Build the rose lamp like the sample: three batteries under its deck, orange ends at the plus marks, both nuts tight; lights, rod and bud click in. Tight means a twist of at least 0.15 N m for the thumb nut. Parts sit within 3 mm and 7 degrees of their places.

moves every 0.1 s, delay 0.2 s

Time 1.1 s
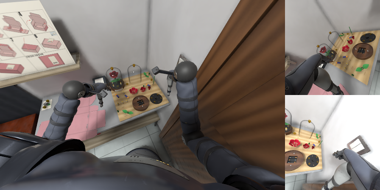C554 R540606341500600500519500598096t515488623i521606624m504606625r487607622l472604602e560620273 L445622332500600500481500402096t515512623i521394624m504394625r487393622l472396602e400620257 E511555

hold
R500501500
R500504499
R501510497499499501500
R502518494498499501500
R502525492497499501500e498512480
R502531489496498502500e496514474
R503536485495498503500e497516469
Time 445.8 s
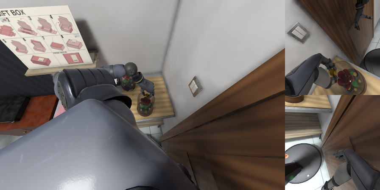C560 R547685218467590473560542568096t515488623i521606624m504606625r487607622l472604602e502612153 L509645330500600500406500533014t515470624i524441625m506442625r490457556l478458551e411592322 E551560

L500500500
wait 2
L500500500
L500502500
L500503500
L500503499
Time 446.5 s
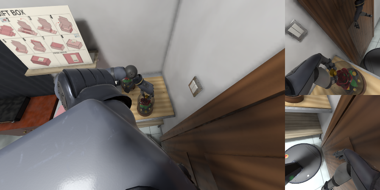C560 R547685218467590473560542568096t515488623i521606624m504606625r487607622l472604602e502612153 L509648330500600500406500533014t515470624i524441625m506442625r490457556l478458551e411593321 E551560

L500502499
L500502500
L501502500
L501502500
hold
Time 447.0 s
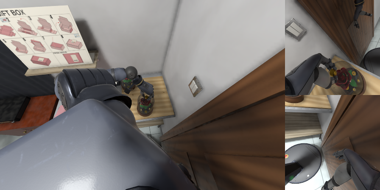C560 R547685218467590473560542568096t515488623i521606624m504606625r487607622l472604602e502612153 L509650330500600500406500533014t515470624i524441625m506442625r490457556l478458551e412594320 E551560

hold
hold
L499500499
L499502499t500489497m499507497
Lt500496499i500501500m500502499
Lt500501500i500499500m500499500
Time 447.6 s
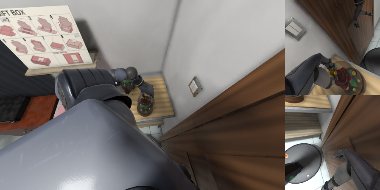C560 R547685218467590473560542568096t515488623i521606624m504606625r487607622l472604602e502612153 L509651330500600500406500533014t515471624i524441625m506442625r490457556l478458551e412594320 E551560

Lt500502500i500497500m500497500
Lt500502500i500495500m500496500
Lt500503499i500494500m500495500
L501500500t500507500i500489500m500489500r500502504l500502504
Lt500507500r500501504l500501503
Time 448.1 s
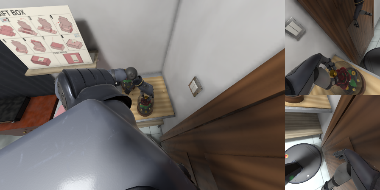C560 R547685218467590473560542568096t515488623i521606624m504606625r487607622l472604602e502612153 L509651330500600500406500533021t515475624i524438625m506439625r490457556l478458551e412594320 E551560

Lt500506500r500502507l501502506
Lt500499500r500500504l501500503
Lt500497500r500500504l500500503
Lt500496500r500500502l500500502
Lr500500502
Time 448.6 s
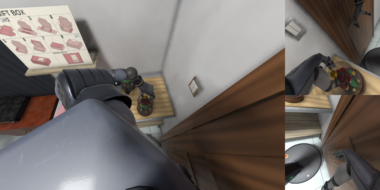C560 R547685218467590473560542568096t515488623i521606624m504606625r487607622l472604602e502612153 L509651330500600500406500533037t515481624i524428625m506429625r490459563l479460556e412594320 E551560

hold
Lr500501501l500500501
Lr500501501
hold
L500499500r500500501
L500493500l501501501
L499485500
L496475503500496500500
L490468508500491500500e488491492
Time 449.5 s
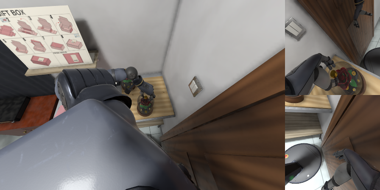C560 R547685218467590473560542568096t515488623i521606624m504606625r487607622l472604602e502612153 L509650330500600500406500533035t515478624i524428625m506429625r490460566l478461559e412594320 E551560

L480465516500485500500e482493479
L470465523500479500500
L464467527500477500500
L463469528500477500500
L467474527500479500500e493505472
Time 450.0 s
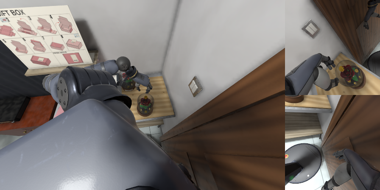C560 R547685218466590473560542568096t515488623i521606624m504606625r487607622l472604602e502612153 L501633336500600500401500512035t515478624i524428625m506429625r490460566l479461560e404589313 E551560

L472480523500483501500e502514479
L479489517500487501500e504514485
L486496512500491500500
L493499506500495500500
hold
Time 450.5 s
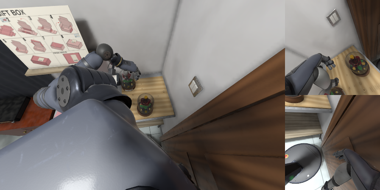C560 R547685218467590473560542568096t515488623i521606624m504606625r487607622l472604602e502612153 L485621349500600500403500478035t515478624i524428625m506429625r490460566l479461560e401593298 E551560

hold
hold
hold
hold
hold
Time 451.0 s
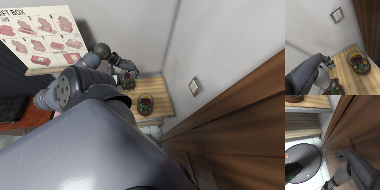C560 R547685218467590473560542568096t515488623i521606624m504606625r487607622l472604602e502612153 L483621351500600500404500473035t515478624i524428625m506429625r490460566l479461560e401594297 E551560

hold
hold
hold
hold
hold
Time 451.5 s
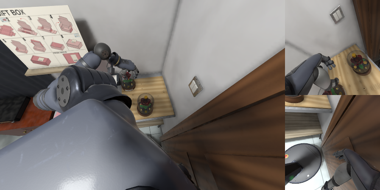C560 R547685218467590473560542568096t515488623i521606624m504606625r487607622l472604602e502612153 L483621351500600500404500473035t515478624i524428625m506429625r490460566l479461560e401594297 E551560

hold
hold
hold
hold
hold
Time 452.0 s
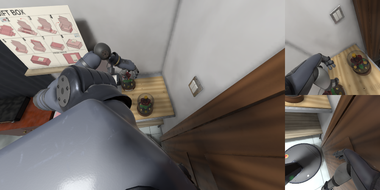C560 R547685218467590473560542568096t515488623i521606624m504606625r487607622l472604602e502612153 L483621351500600500404500473035t515478624i524428625m506429625r490460566l479461560e401594297 E551560

done
